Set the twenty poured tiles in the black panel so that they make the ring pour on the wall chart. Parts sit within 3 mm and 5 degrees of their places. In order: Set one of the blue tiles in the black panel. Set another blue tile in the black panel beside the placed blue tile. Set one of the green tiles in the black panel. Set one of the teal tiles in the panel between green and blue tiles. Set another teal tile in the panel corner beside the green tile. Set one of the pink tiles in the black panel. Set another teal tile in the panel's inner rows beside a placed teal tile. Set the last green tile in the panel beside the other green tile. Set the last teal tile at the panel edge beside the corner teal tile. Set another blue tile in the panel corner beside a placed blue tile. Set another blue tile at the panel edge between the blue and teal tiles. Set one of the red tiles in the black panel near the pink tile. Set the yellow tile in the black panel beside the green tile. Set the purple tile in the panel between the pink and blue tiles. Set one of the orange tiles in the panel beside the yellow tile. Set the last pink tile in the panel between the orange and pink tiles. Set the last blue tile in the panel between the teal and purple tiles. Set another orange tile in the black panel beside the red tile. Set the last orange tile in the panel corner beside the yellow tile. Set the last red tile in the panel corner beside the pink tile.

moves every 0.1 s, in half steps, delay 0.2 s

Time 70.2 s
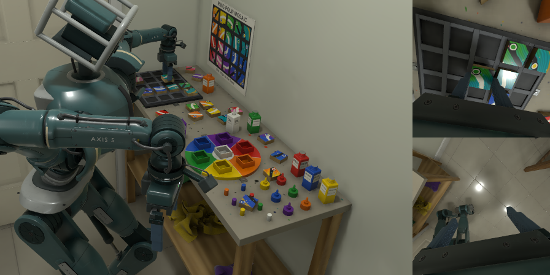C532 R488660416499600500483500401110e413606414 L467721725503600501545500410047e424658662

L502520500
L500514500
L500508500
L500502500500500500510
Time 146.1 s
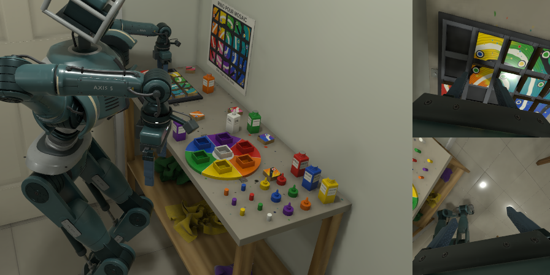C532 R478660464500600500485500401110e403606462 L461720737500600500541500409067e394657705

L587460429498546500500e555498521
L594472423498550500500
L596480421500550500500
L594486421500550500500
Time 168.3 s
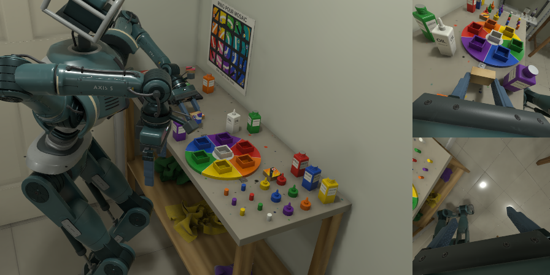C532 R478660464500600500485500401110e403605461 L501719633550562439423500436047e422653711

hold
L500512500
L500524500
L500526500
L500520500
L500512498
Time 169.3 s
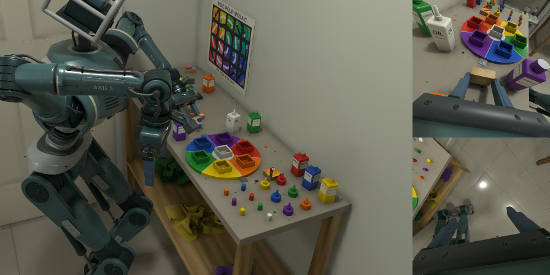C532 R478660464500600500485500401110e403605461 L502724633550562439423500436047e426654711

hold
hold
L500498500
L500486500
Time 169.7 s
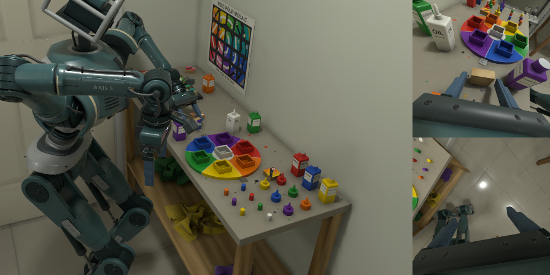C532 R478660464500600500485500401110e403605461 L502725633550562439423500436064e426654711

L500474500
L500462502
L500452500
L500458500
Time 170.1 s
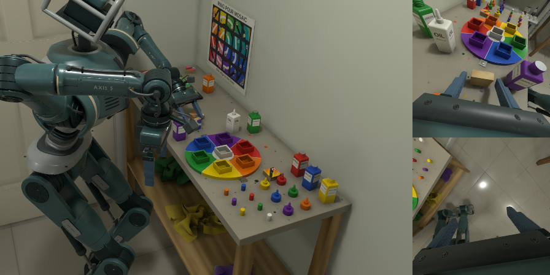C532 R478660464500600500485500401110e403605461 L502721633550562439423500436064e423653711

L500472498
L500488500
L500496500
hold
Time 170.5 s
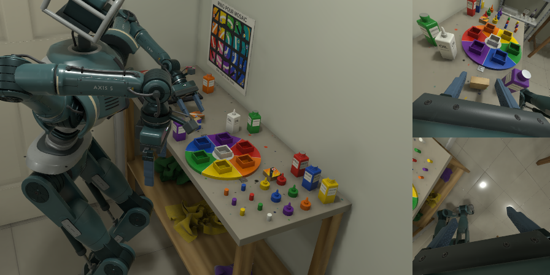C532 R478660464500600500485500401110e403605461 L501713633550562439423500436064e419652711

hold
L502498498508500507500
L502498498517502515500
L503502495534502528500
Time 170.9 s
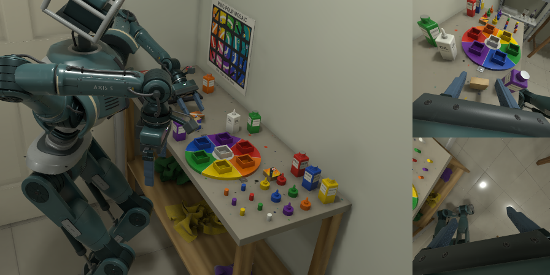C532 R478660464500600500485500401110e403605461 L501713633549564441423500436064e420652711

L504504497549500541500
L504506499560498551500
L502508502564498554500
L500506500569500555500e684516433
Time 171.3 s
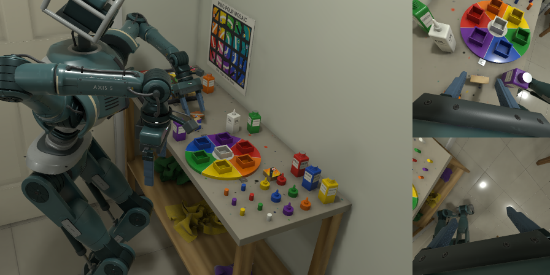C532 R478660464500600500485500401110e403605461 L502713632527590466423499436064e441656710

L498504500570500559500
L498500502572500559500
L498500500572502559500e636482380
Re500500500 L498500498564502552500e606464382
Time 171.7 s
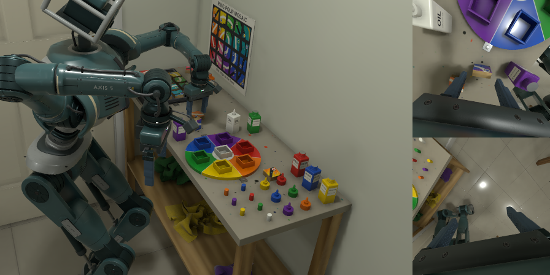C532 R478660464500600500485500401110e403605461 L502714633487598515424500435064e477659692

L500498500554500544500e576458394
L500502502537500531500e548468418
L500506502523500520500e529480443
L500504500512500510500
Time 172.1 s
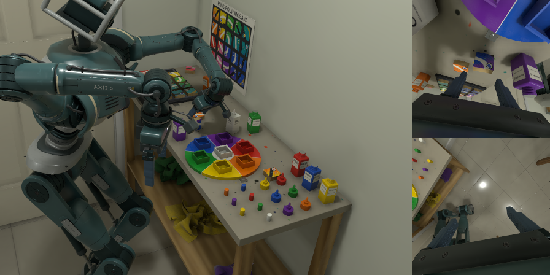C532 R478660464500600500485500401110e403605461 L502714632458575550423500436064e494651669

hold
hold
hold
hold
hold
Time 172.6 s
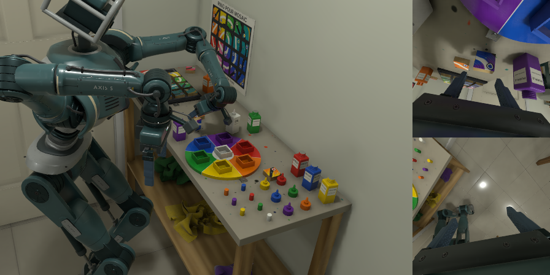C532 R478660464500600500485500401110e403605462 L502714632455571554423500436064e496650666

hold
L502522498e504500491
L504542497e507498484
L502544498500502500500e507504484
L500536500
L500524500
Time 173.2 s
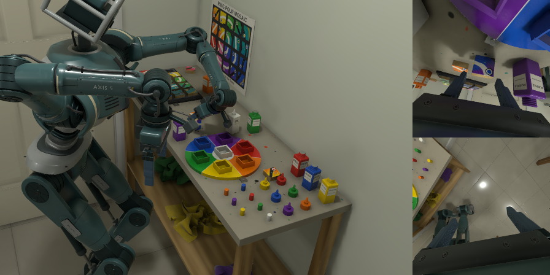C532 R478660464500600500485500401110e403605461 L503720632454571554423500436064e497651663

L500514500500500498476
hold
hold
hold
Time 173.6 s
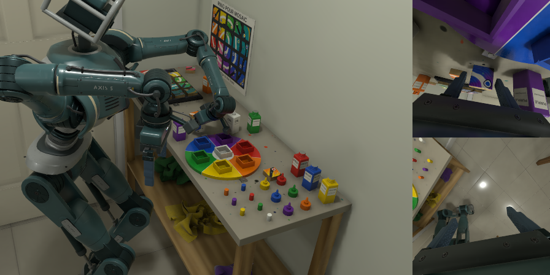C532 R478660464499600500485500401110e403605462 L503724632455571555423501436056e498653662

hold
hold
L500500500500500500492
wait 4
L500488500
L500474500
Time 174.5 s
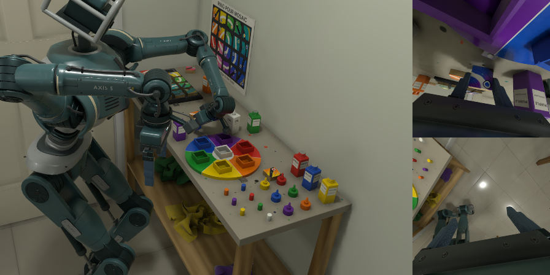C532 R478660464500600500485500401110e403605462 L503724632455571554423501436047e497653662

L502464500
L502464500498500500500e495468505
L502472502491500494500e490460512
L503486504480500484500e479464535
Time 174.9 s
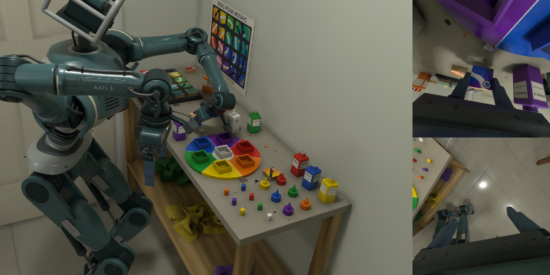C532 R478660464500600500485500401110e403605462 L503719632456571554423500436047e497648664

L504496507460498467500e452478582
L508500509441498453500e416500628
L512502508431500443500
L514504507428500439500
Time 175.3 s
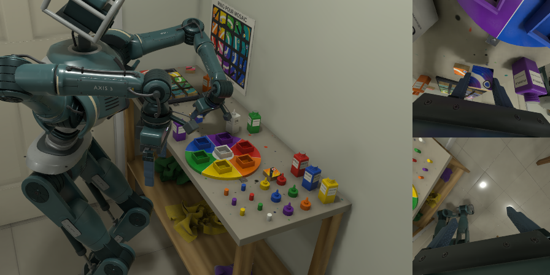C532 R479660464499600500485500401110e403605461 L503716633469588537423500436047e486644680

L514506507426500438500
L512508510424500440500
L512508510429500443500
L510512510436500448500
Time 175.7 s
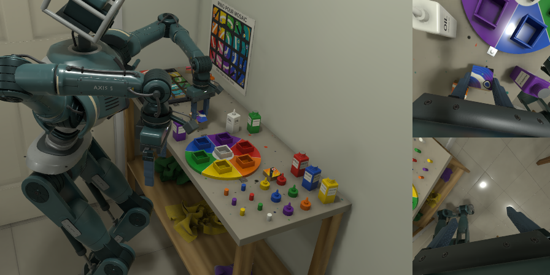C532 R478660464499600500485500401110e403605461 L506717634513598484423500436047e452654706

L506518509453498459500
L504522507472498475500
L503518504487498488500
hold
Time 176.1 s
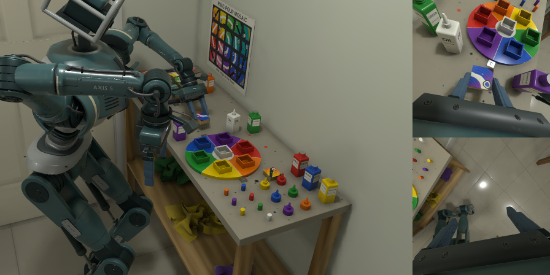C532 R478660464500600500485500401110e403605461 L508721636543574448423500436047e428659711

hold
hold
hold
hold
